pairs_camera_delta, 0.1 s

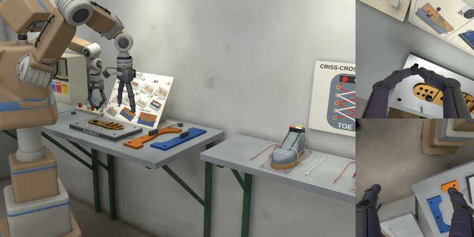R -198 -53 1402, -1 96 27, -47 -24 85, 126, tips 0 -74 146, 0 74 147. L -448 -69 2039, 0 96 29, 98 6 -19, 9, tips 0 13 144, 0 -12 144. Base. Camera 593, 0 -96 -28

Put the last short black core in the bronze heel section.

R: position x=+0 y=+0 z=+0 | L: position x=+8 y=+10 z=-30 rotation rx=-0.1 ry=+9.1 rz=+2.7 grip=-9 thumb thumb_x=+0 thumb_y=-19 thumb_z=-10 index index_x=+0 index_y=+29 index_z=-16 | base forward=+0 left=+0 turn_left=+0.0
